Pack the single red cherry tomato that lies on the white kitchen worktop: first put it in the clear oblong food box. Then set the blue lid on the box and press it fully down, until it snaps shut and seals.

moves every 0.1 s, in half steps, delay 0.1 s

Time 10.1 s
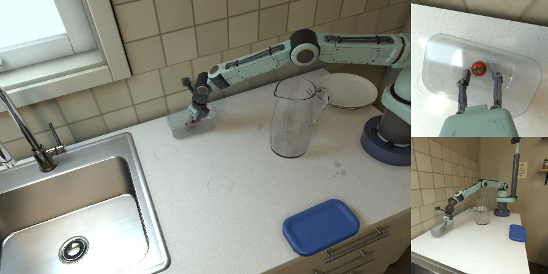C543 R475670444473593526569500572040e549596419

R509440492
R514414486
R525390476497502499500
R539386462496504498500
R562410437488514496500
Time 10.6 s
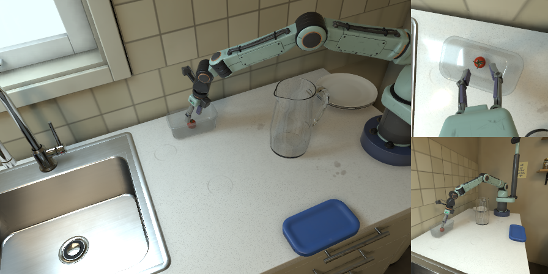C543 R478655441473593525569500572040e553578416

R583446416479522494500
R599478400471530493500
R607496393470532491485
R608502392470532491500
R608504392473528492500
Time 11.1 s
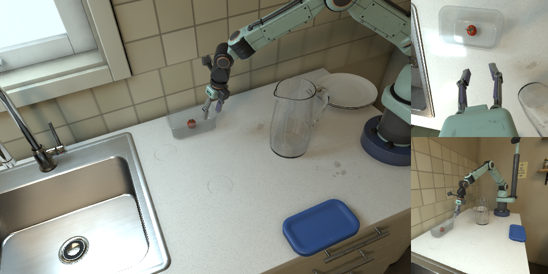C543 R497646423480597514581508558040e565559413

R609504394479522494500e549446484
R609506394485516496500e550450474
R610506395488510496500
R610504398491510497500
R610504398491508497500
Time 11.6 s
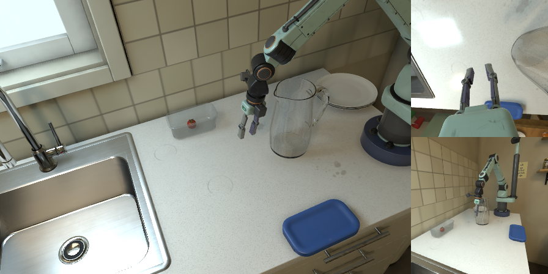C543 R518646403485599504588512546025e573550410

R611504400491508497500
R611504400492508498500
R611502400493508497500
R610502398493508497500
R611504400
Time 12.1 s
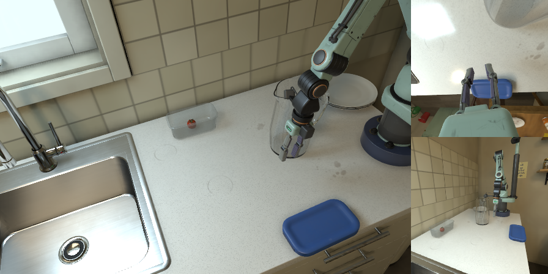C543 R544647379486599499591513539025e584542402

R611504400494504499500
R610506402494504499500
R597518414496504498500
R580534430496504498500
R552542456
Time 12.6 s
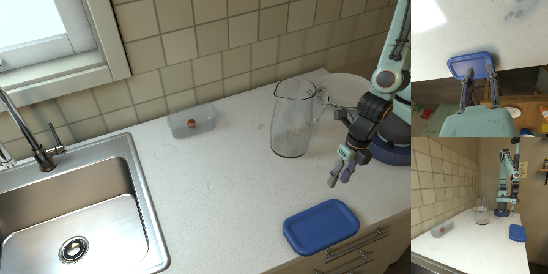C543 R564648360487599496592514536025e588542394

R528540477
R509526492
hold
hold
hold
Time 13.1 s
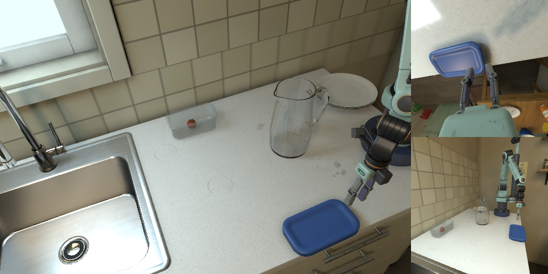C543 R571655354488599495593513535025e585546388

R502508499
R503518498
R507534496
R508546494
R508550494
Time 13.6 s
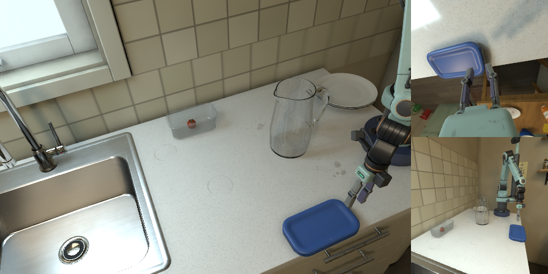C543 R572658354488599495593513535025e583548386

R505544497
R502534499
R502524499
R500514500
hold
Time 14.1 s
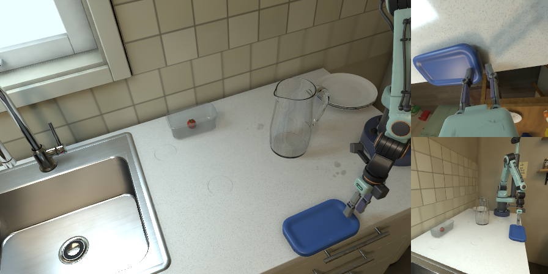C543 R573667353488599495593513535025e578555381

hold
R500500500500502500475
hold
hold
hold
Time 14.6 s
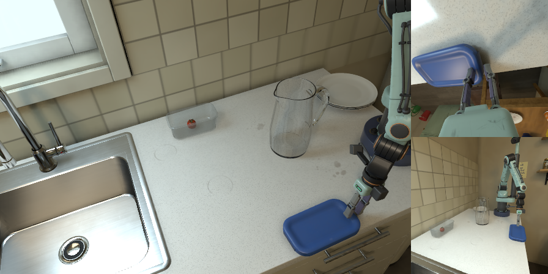C543 R573667353488599495593513534012e578555380

hold
hold
R500488500
R500472500
R497442502
R490414507
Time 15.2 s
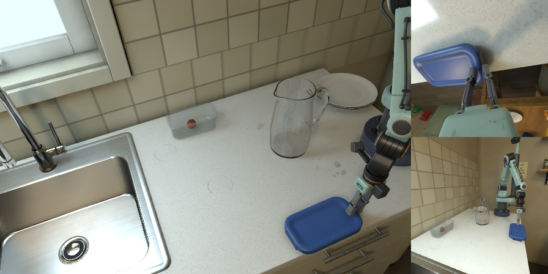C543 R573663353488599495593513534012e580552383

R471398524
R445396544
R419422566
R399450579
R390476590
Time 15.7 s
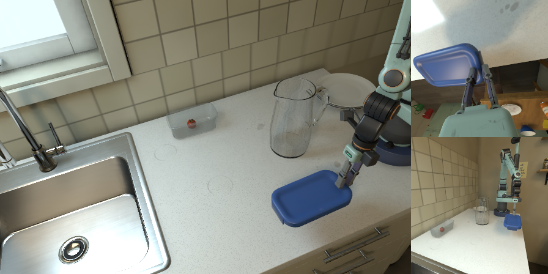C543 R561645363488599495593513534012e590540397

R386488595501500502500
R388494599502502503500
R389494600504504507500
R390492602506506508500
R391492604507506510500
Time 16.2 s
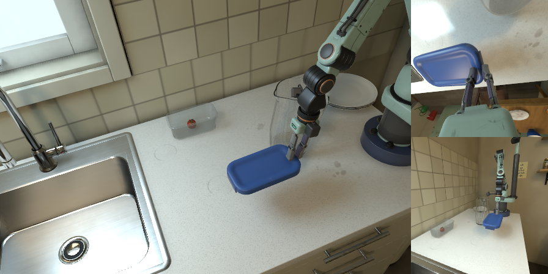C543 R539643381486599497593514533012e585541404

R393492607506508513500
R397492609506508513500
R402494613505508511500
R408496619507506510500
R420498625
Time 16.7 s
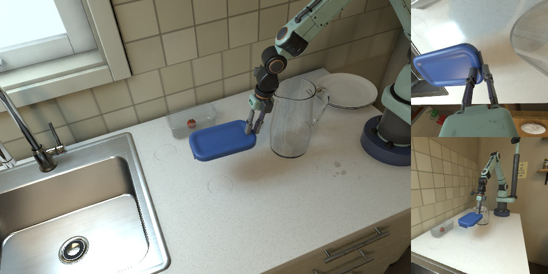C543 R515641407478598502594521528012e576547412

R429500631503504505500
R440504636
R447506636
R456508628501500502500
R464510615
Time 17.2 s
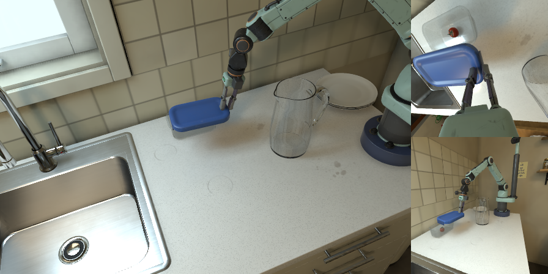C543 R501642435476597504594522527012e569555423

R475516582
R484520549
R492518520
hold
hold
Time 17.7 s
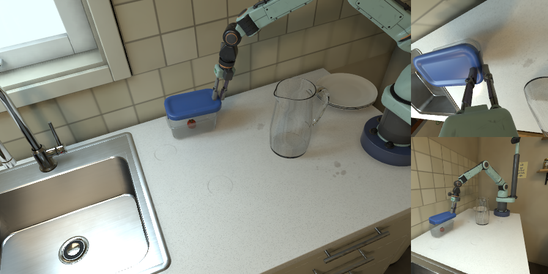C543 R498646446476597504594522527012e565561429

hold
hold
R498508501
R494518502
R492528503
R493534504501500502500
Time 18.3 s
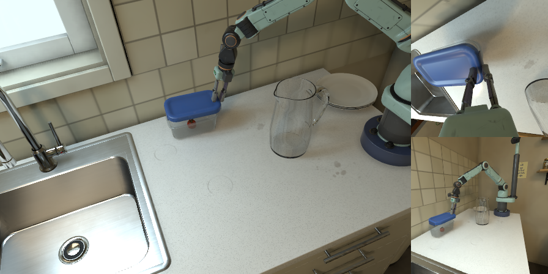C543 R497647447476597504594522527012e565562429

R495536503
R498534504
R497524502
R497516502
R495508503
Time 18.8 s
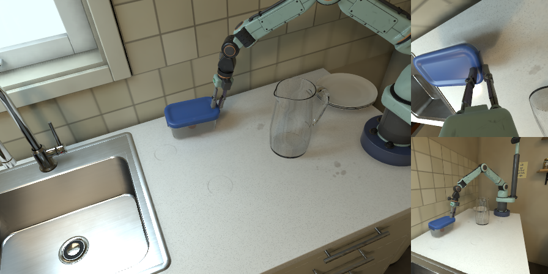C543 R496654447475597504594523527012e562566430

R493504504
R492502506497500499500
R491500504496500498500
R492502503494502494500
R494504502492502491500
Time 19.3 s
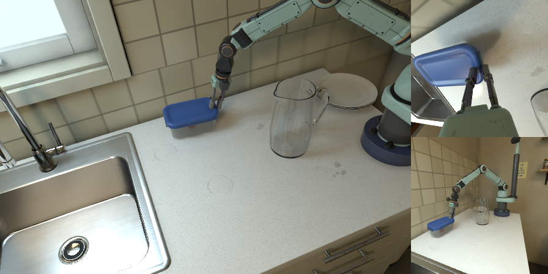C543 R495655448476597503594522527012e561568431

R497506502489500491500
R499506503489500491500
hold
R501508502495500496500
hold
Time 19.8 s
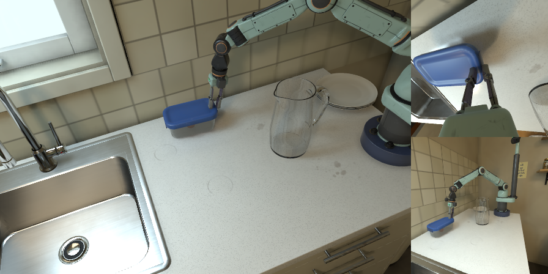C543 R494655449482598498595518525012e560572433

hold
hold
R501506497502500503500
R502502496507500507500
R502500496511498512500
R503496498512498511500
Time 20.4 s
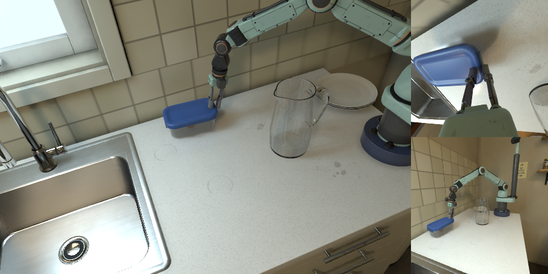C543 R494655449480598499595519525012e560571433

R502494499508500509500
R501496497505500504500
hold
hold
hold
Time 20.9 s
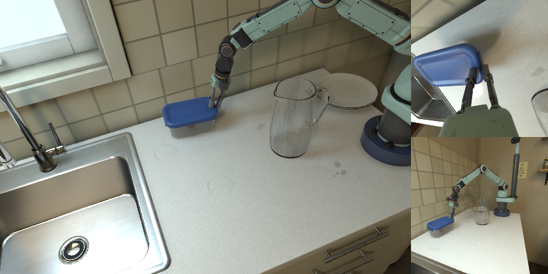C543 R495655448475597504594523527012e561568430

R499500503
R496502505
R494502506499500498500
R494502506498500497500
R494502506497500495500
R495502503497500495500
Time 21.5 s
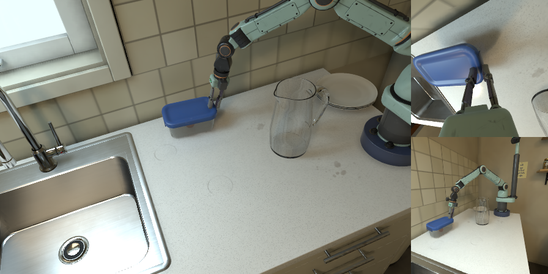C543 R494655449477597503594521527012e560570431

R497502502494500494500
R497502502494500494500
R498504504494500494500
R499504503494502494500
R499504503492502496500
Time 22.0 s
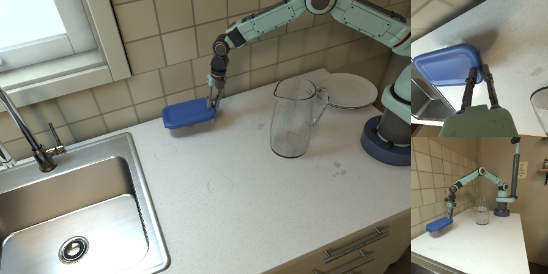C543 R493656450481598500595519526012e559572433

hold
R501502502
hold
hold
R500500500
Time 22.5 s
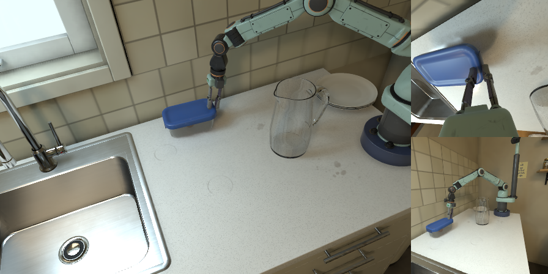C543 R493656450482598497595518525012e559574434

hold
hold
R500500500500500500513
hold
hold
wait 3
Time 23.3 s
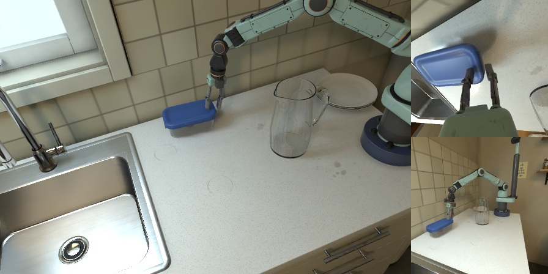C543 R493656450482598497595518525025e559574434

R500494500
R500482500
R481474496502500503475
R451474492508500509500
R423484486513500516500
R408494484515502519500
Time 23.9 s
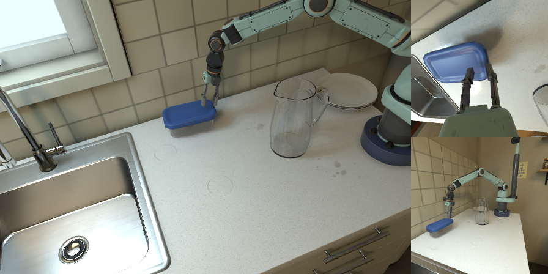C543 R489652449480598499595520525021e559574433

R415506484514502517500
R437516489511502512500
R464524493506500508500
R483528497
R494524499
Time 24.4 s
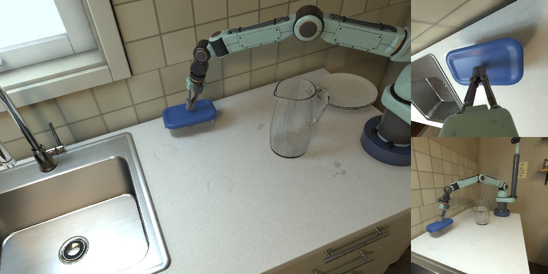C543 R475655447470595507593527526000e553586428

hold
R500508500
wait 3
R500510500
R500514500
R500518500
R502522499
R502526499
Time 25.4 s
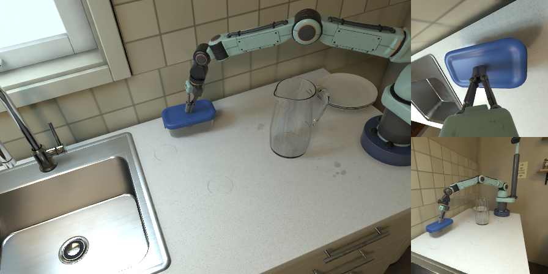C543 R474656447469595507592528526000e552588428

R502528499
hold
hold
hold
hold
R503512501499500496500
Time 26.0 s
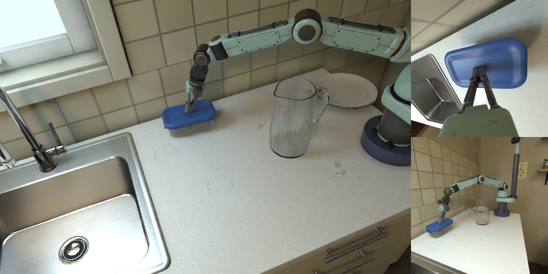C543 R474657447469595507592528526000e552588428

R503496501499500491500
R506460498497500485500
R511422498497498481540
R532390491495498474540
R558380486494498470540
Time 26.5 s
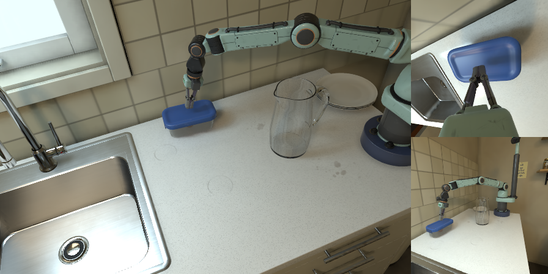C543 R476647446479598505595519527000e552590428

R579386481493498468540
R586400481493498471540
R573424483494498477540
R554448488496500483540
R532472493498500489533
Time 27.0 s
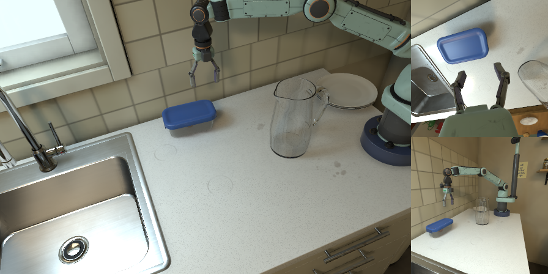C543 R491627443497600501596502527076e558572427

R515488497
hold
hold
hold
hold
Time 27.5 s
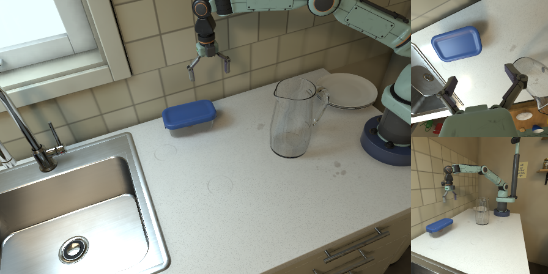C543 R493625442500600500596500527092e558570427

hold
hold
hold
hold
hold
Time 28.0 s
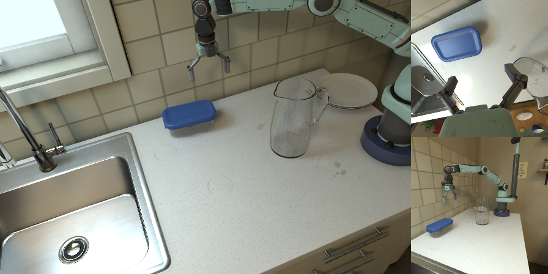C543 R492626442500600500596500527092e558571427

done
